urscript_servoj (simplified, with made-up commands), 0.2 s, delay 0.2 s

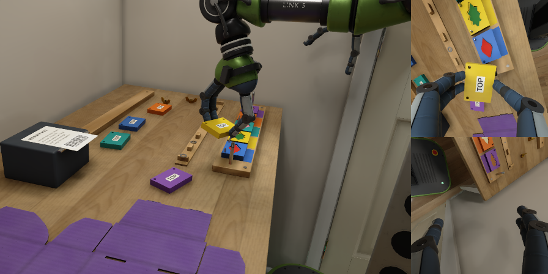R joints 2 -42 136 -1 -110 -2, 230 -225 207, 41 0 -91, 91 0 41, 126, tips 0 -75 146, 12 74 147, -12 74 147. L joints 13 -24 109 -8 -113 -20, 269 266 103, 19 -4 -98, -98 10 -19, 45, tips 0 30 145, 12 -31 147, -12 -31 146. Torso joints 816. Base. Camera -105 880 373, 52 -76 -39, -80 -59 9
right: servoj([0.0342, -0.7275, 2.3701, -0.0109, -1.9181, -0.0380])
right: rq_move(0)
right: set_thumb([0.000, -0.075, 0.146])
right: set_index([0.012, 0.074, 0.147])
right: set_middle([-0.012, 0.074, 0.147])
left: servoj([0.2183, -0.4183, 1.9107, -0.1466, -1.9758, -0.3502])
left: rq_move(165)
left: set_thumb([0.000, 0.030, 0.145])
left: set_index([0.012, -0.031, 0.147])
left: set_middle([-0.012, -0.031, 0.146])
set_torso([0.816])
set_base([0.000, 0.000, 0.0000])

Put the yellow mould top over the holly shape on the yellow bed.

right: servoj([0.0364, -0.7265, 2.3695, -0.0108, -1.9186, -0.0404])
left: servoj([-0.1004, -0.3150, 1.7674, 0.3690, -1.9635, 0.4602])
left: rq_move(195)
left: set_thumb([0.000, 0.014, 0.140])
left: set_index([0.012, -0.017, 0.144])
left: set_middle([-0.012, -0.018, 0.143])
set_base([0.000, 0.000, -0.0001])
